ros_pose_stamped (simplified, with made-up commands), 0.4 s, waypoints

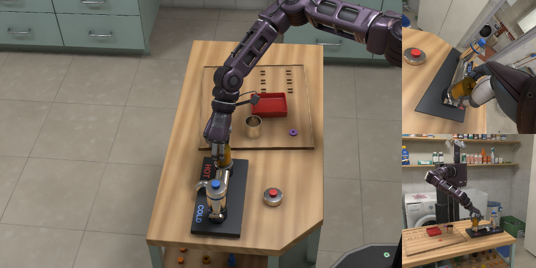R 501 -289 107, 0 0 -100, 66 75 0, 35, tips 13 15 104, 20 63 105, 5 62 105, -9 36 47, -18 35 43. Base. Camera 886 754 1319, -21 -67 -72, -93 35 -6
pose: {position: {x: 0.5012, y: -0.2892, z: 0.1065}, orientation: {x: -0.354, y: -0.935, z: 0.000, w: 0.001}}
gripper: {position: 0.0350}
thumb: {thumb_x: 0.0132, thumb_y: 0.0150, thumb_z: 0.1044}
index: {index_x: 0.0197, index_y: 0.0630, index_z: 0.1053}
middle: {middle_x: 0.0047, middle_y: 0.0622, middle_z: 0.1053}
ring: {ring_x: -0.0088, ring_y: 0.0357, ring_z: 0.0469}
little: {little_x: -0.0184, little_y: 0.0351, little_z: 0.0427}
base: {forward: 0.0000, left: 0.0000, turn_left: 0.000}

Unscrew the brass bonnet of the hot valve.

pose: {position: {x: 0.5001, y: -0.2890, z: 0.1052}, orientation: {x: 0.048, y: -0.999, z: 0.001, w: 0.002}}
gripper: {position: 0.0209}
thumb: {thumb_x: 0.0129, thumb_y: 0.0308, thumb_z: 0.1013}
index: {index_x: 0.0187, index_y: 0.0519, index_z: 0.1032}
middle: {middle_x: 0.0054, middle_y: 0.0535, middle_z: 0.1028}
ring: {ring_x: -0.0090, ring_y: 0.0359, ring_z: 0.0467}
little: {little_x: -0.0179, little_y: 0.0344, little_z: 0.0432}
base: {forward: 0.0001, left: 0.0002, turn_left: 0.001}
